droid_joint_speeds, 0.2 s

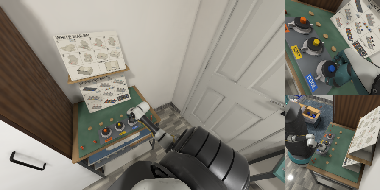R joints 2 20 101 28 -66 -11, 454 -310 57, -1 1 -100, 97 25 -1, 35, tips 14 11 124, 15 80 125, 6 44 70, -10 40 62, -21 39 56. Torso joints 443. Base. Head -43 42. Camera 52 -62 753, 54 -50 -67, -68 -73 0

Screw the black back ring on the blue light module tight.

[0.00, -0.68, -0.08, -1.88, -0.05, 1.97, 0.79, 0.000, 0.000, 0.000, 0.000, 0.000, 0.000, 0.000, 0.000, -0.009, 0.000, 0.000, -0.009, 0.001, 0.005, -0.006, 0.000, 0.000, 0.000, 0.00, 0.00, 0.00]
